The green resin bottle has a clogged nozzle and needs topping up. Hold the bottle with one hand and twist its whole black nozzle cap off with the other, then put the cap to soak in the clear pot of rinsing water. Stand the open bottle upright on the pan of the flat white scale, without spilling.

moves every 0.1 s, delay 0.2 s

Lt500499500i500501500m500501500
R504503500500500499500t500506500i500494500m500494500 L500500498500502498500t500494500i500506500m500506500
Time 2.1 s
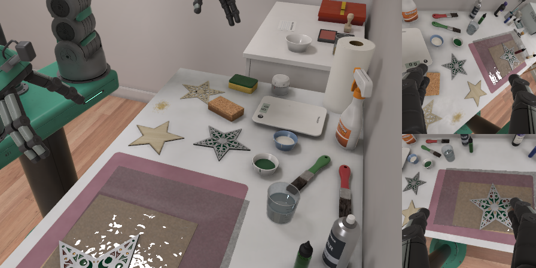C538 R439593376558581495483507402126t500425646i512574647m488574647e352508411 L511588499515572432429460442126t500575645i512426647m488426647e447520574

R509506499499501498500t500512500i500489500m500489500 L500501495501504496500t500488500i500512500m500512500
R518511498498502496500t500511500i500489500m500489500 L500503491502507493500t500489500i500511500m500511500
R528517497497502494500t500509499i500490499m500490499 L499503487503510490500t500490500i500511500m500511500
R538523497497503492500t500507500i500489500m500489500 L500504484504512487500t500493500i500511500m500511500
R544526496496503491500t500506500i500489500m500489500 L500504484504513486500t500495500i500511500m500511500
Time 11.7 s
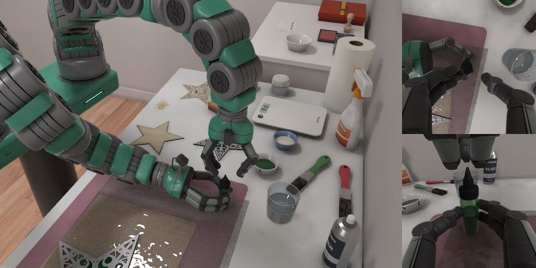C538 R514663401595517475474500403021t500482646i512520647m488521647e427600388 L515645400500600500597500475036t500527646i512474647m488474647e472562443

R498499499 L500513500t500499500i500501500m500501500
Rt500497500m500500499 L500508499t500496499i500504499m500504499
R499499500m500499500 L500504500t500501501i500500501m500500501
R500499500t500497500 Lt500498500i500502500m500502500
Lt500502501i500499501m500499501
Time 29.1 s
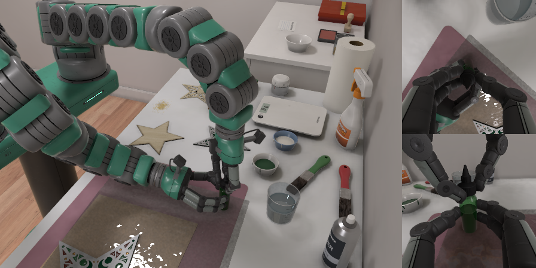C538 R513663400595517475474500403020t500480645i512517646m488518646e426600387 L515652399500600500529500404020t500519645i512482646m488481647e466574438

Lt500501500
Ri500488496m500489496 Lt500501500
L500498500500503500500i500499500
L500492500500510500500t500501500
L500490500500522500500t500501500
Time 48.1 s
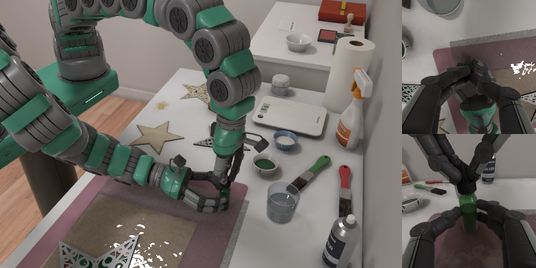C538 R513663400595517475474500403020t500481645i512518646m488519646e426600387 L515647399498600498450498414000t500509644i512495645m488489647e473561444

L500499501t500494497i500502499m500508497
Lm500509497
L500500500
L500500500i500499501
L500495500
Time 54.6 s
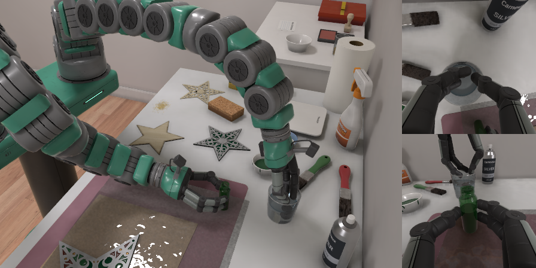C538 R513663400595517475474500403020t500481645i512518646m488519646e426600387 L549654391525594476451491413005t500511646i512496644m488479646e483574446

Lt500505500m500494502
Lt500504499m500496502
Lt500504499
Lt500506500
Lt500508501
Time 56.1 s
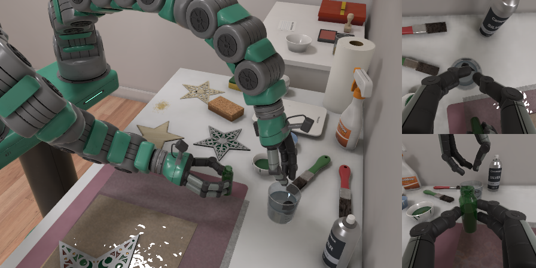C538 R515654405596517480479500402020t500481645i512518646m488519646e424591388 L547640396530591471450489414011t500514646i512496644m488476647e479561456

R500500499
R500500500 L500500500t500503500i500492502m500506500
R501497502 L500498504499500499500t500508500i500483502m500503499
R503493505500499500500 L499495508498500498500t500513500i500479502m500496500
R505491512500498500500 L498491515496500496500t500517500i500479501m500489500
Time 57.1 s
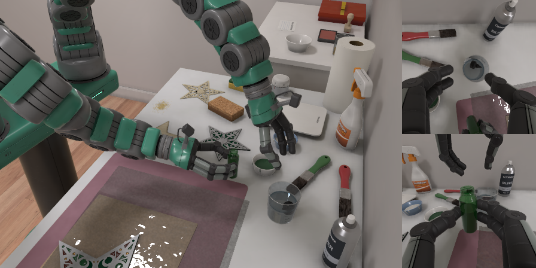C538 R520649416597517485485500401020t500481645i512518646m488519646e427588395 L545634407541583463449487415053t500536646i512466647m488465647e479549477

R513499539501495500500 L496481530492500493500
R515500542501495500500 L496481530492501493500
R517501546500494500500 L497483527493501494500
R520500548500494500500 L498488523494500495500
R524499547500494499500 L498492516496500497500
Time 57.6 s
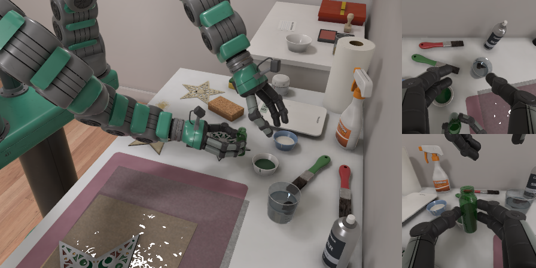C538 R527649438598517494494501400020t500481645i512518646m488519646e435588409 L542623422551571452446482417054t500536646i512465647m488464647e474536495

R527499544501494499500 L500495510498500498500
R530501542501494500500 L500499505499500500500
R535500539500494500500
R538499537500494500500
R540499534500494500500
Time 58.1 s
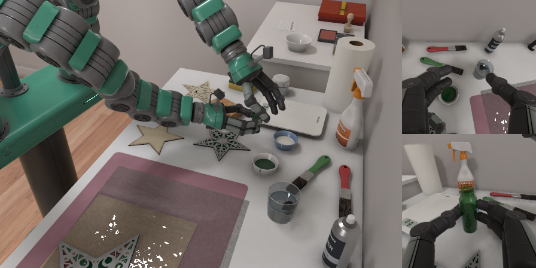C538 R542649462598516506505502400020t500481645i512518646m488519646e446588429 L542621427554567449446481418054t500536646i512465647m488464647e470533497

R541499532501494499500
R541500532501495499500
R539502532500495500500
R537503531500495500500
R531509527500496500500
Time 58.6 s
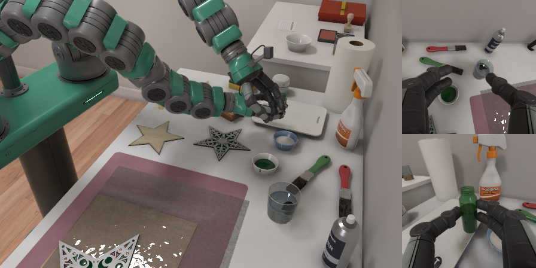C538 R563649481597515517516502401020t500481645i512518646m488519646e457591453 L542621427554567449446481418054t500536646i512465647m488464647e470533497

R526511522
R518516516
R511515511500500500500
R506513505
R503508502
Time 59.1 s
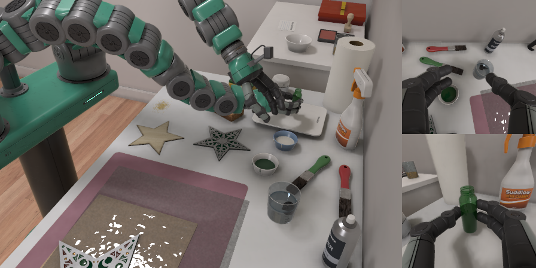C538 R575656492597516521521502402020t500481645i512518646m488519646e464600468 L542621427554567449446481418054t500536646i512465647m488464647e471533497

hold
hold
R500500500
R500502500
R500504500
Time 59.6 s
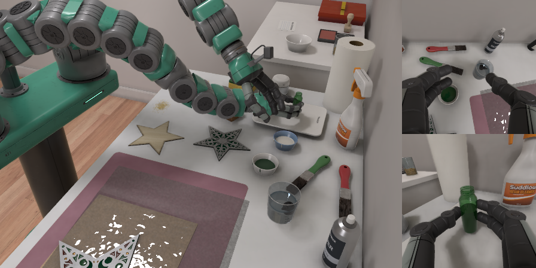C538 R576658493597516520520502402020t500481645i512518646m488519646e465602470 L542621427553567449446481418054t500536646i512465647m488464647e471533497

R500505500
R500506500
R500506500
R500507500
R500500500500500500500
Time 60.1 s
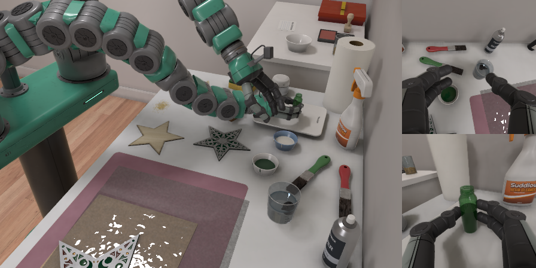C538 R576659493597515520520502402020t500481645i512518646m488519646e465604470 L542621427553567449446481418054t500536646i512465647m488464647e471533497

hold
hold
hold
hold
hold
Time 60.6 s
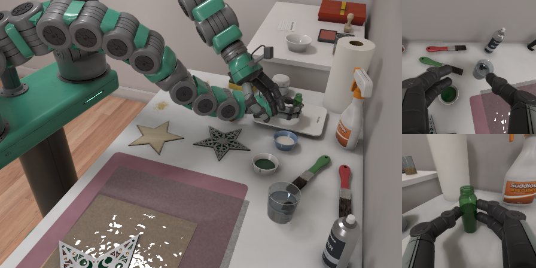C538 R576659493597515520520502402020t500481645i512518646m488519646e465604470 L542621427553567449446481418054t500536646i512465647m488464647e471533497

Rt500511496i500490497m500491497
R499500499500500501500t500503499i500498499m500498499
Rt500489500i500511500m500511500
R500500500t500481500i500518500m500518500
Rt500481500i500519500m500518500
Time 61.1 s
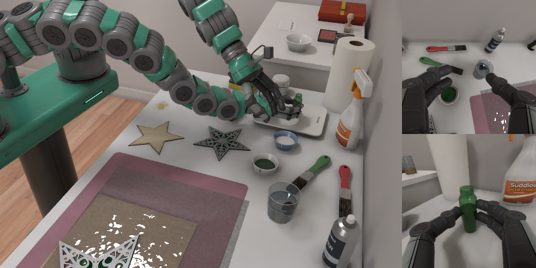C538 R576659493597516520520502402025t500478645i512520646m488521646e465603470 L542621427553567449446481418054t500536646i512465647m488464647e471533497

Rt500489500i500512500m500511500
hold
hold
hold
hold
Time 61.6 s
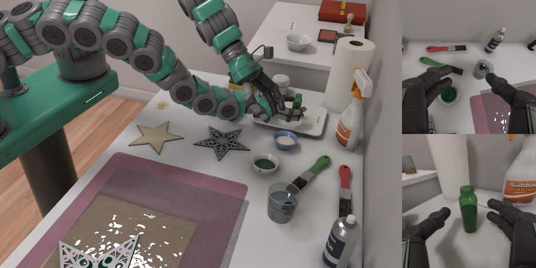C538 R576659493597516520520502402060t500461645i512538647m488538647e465603470 L542621427553567449446481418054t500536646i512465647m488464647e471533497

R499499500
R493498499500500502500
R486496497499500504500
R476489494498500507500
R468484493497500511500
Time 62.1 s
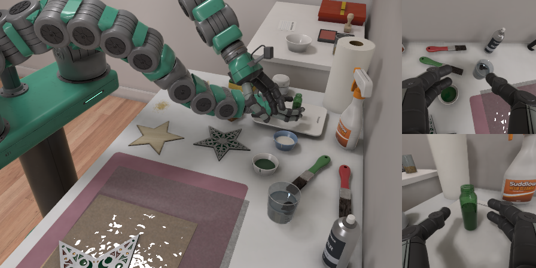C538 R573659492596518520520502402060t500461645i512538647m488538647e464600468 L542621427553567449446481418054t500536646i512465647m488464647e471533497

R465479495497500513500e481449473
R465474495497499514500e483443478
R469472493497499513500e483445483
R474474494497499511500 L500500500
R482481495498499509500
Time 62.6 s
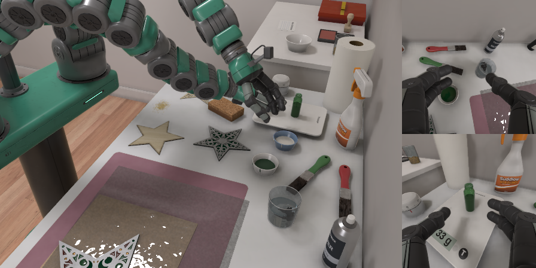C538 R555648489590539519520501402060t500461645i512538647m488538647e454574456 L542621427553567449446481418054t500536646i512465647m488464647e471533497

R488487497499500506500
R494494498499500504500
R498497499
hold
hold
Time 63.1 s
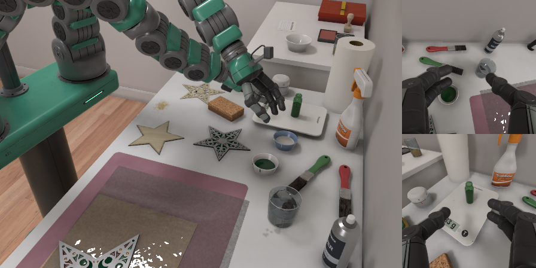C538 R549642487586548518520500402060t500461645i512538647m488538647e450563455 L542621427553567449446481418054t500536646i512465647m488464647e471533497

hold
hold
R500499500
hold
hold
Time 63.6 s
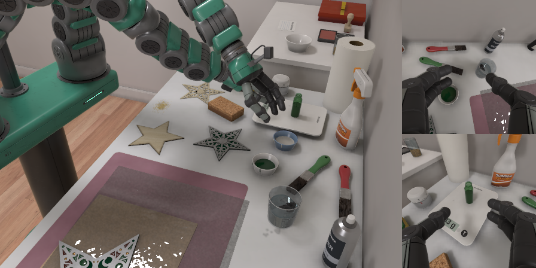C538 R549642487586548518520500402060t500461645i512538647m488538647e450562455 L542621427553567449446481418054t500536646i512465647m488464647e471533497

hold
hold
hold
hold
hold
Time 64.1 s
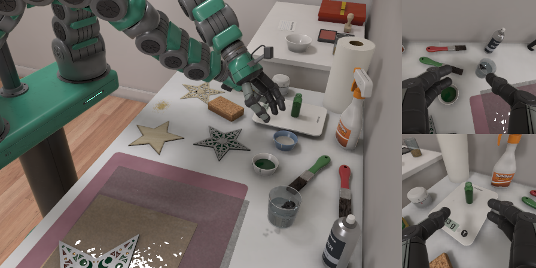C538 R549642487586548518520500402060t500461645i512538647m488538647e450562455 L542621427553567449446481418054t500536646i512465647m488464647e471533497

hold
hold
hold
hold
hold
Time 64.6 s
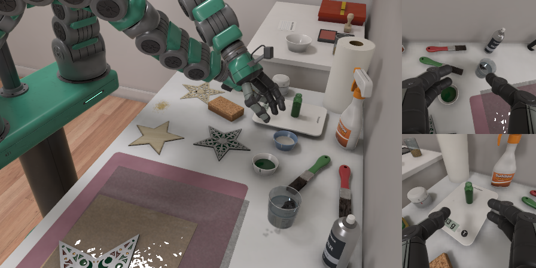C538 R549642487586548518520500402060t500461645i512538647m488538647e450562455 L542621427553567449446481418054t500536646i512465647m488464647e471533497

hold
hold
hold
hold
hold
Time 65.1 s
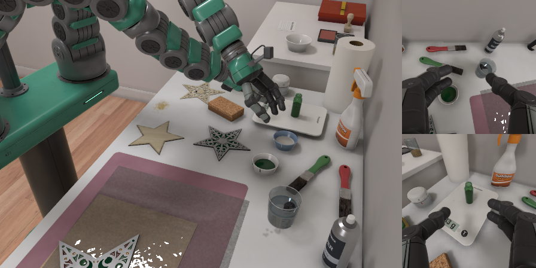C538 R549642487586548518520500402060t500461645i512538647m488538647e450562455 L542621427553567449446481418054t500536646i512465647m488464647e471533497

hold
hold
hold
hold
hold
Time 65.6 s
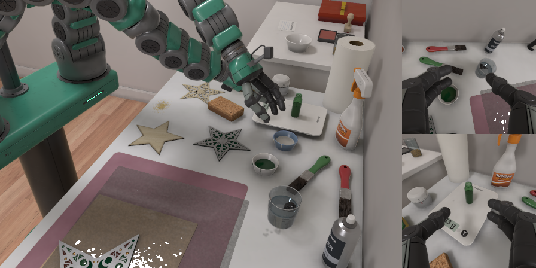C538 R549642487586548518520500402060t500461645i512538647m488538647e450562455 L542621427553567449446481418054t500536646i512465647m488464647e471533497

hold
hold
hold
hold
hold
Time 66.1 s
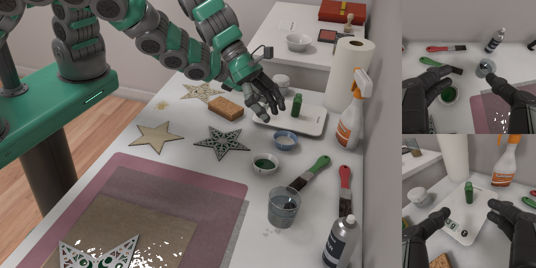C538 R549642487586548518520500402060t500461645i512538647m488538647e450562455 L542621427553567449446481418054t500536646i512465647m488464647e471533497

hold
hold
hold
hold
hold
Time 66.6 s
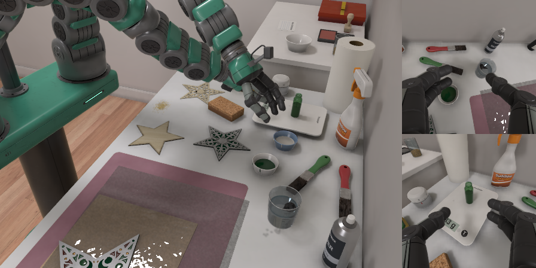C538 R549642487586548518520500402060t500461645i512538647m488538647e450562455 L542621427553567449446481418054t500536646i512465647m488464647e471533497

hold
hold
hold
hold
hold
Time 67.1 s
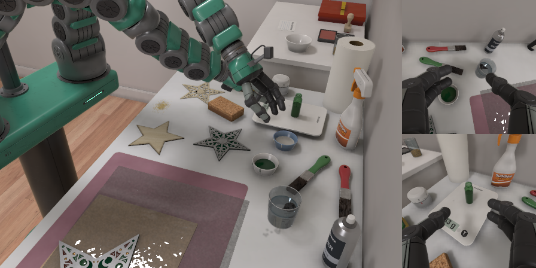C538 R549642487586548518520500402060t500461645i512538647m488538647e450562455 L542621427553567449446481418054t500536646i512465647m488464647e471533497

hold
hold
hold
hold
hold
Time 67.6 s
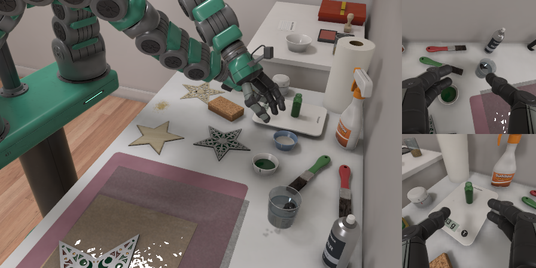C538 R549642487586548518520500402060t500461645i512538647m488538647e450562455 L542621427553567449446481418054t500536646i512465647m488464647e471533497

hold
hold
hold
hold
hold
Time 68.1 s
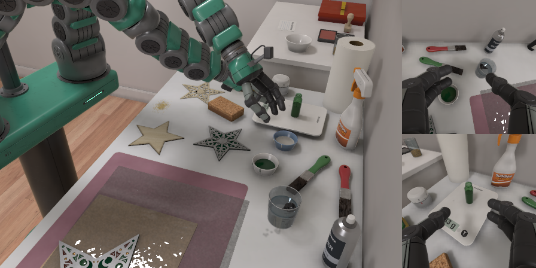C538 R549642487586548518520500402060t500461645i512538647m488538647e450562455 L542621427553567449446481418054t500536646i512465647m488464647e471533497

hold
hold
hold
hold
hold
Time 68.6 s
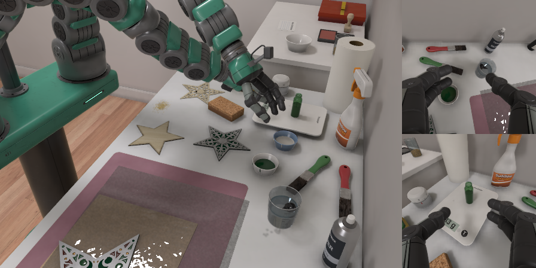C538 R549642487586548518520500402060t500461645i512538647m488538647e450562455 L542621427553567449446481418054t500536646i512465647m488464647e471533497

hold
hold
hold
hold
hold
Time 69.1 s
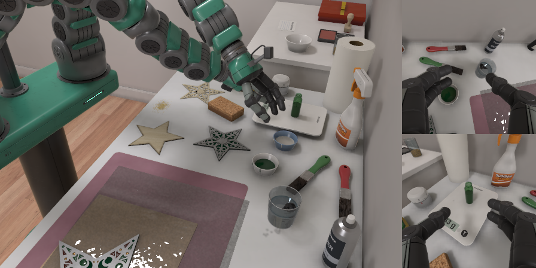C538 R549642487586548518520500402060t500461645i512538647m488538647e450562455 L542621427553567449446481418054t500536646i512465647m488464647e471533497

hold
hold
hold
hold
hold
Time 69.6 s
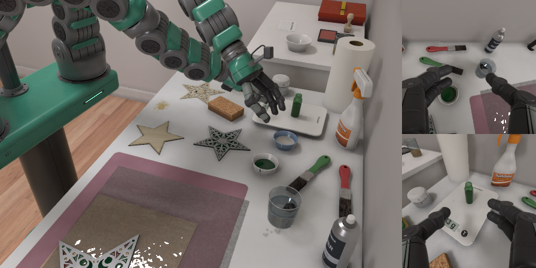C538 R549642487586548518520500402060t500461645i512538647m488538647e450562455 L542621427553567449446481418054t500536646i512465647m488464647e471533497

hold
hold
hold
hold
hold
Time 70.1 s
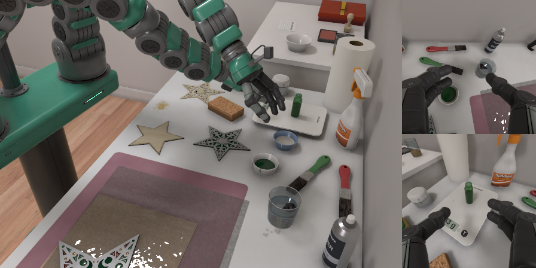C538 R549642487586548518520500402060t500461645i512538647m488538647e450562455 L542621427553567449446481418054t500536646i512465647m488464647e471533497

hold
hold
hold
hold
hold
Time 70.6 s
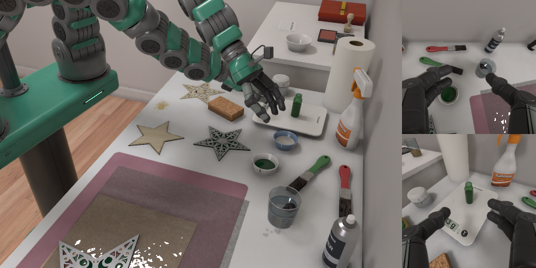C538 R549642487586548518520500402060t500461645i512538647m488538647e450562455 L542621427553567449446481418054t500536646i512465647m488464647e471533497

hold
hold
hold
hold
hold
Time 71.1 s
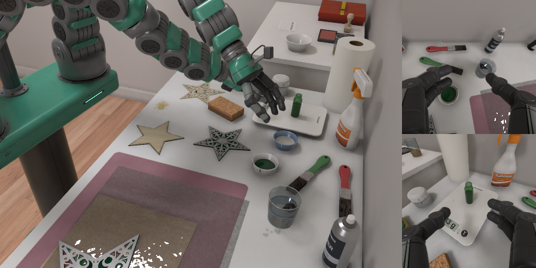C538 R549642487586548518520500402060t500461645i512538647m488538647e450562455 L542621427553567449446481418054t500536646i512465647m488464647e471533497

hold
hold
hold
hold
hold
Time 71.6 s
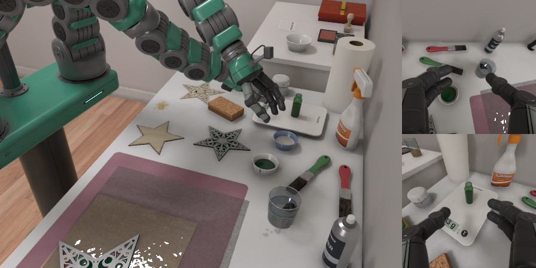C538 R549642487586548518520500402060t500461645i512538647m488538647e450562455 L542621427553567449446481418054t500536646i512465647m488464647e471533497

hold
hold
hold
hold
hold
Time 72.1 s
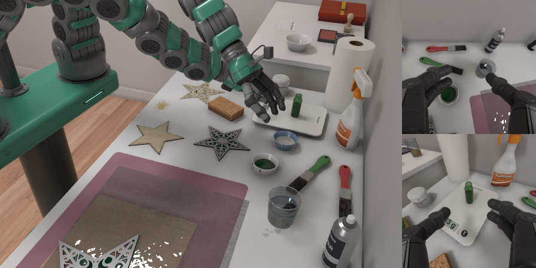C538 R549642487586548518520500402060t500461645i512538647m488538647e450562455 L542621427553567449446481418054t500536646i512465647m488464647e471533497

hold
hold
hold
hold
hold
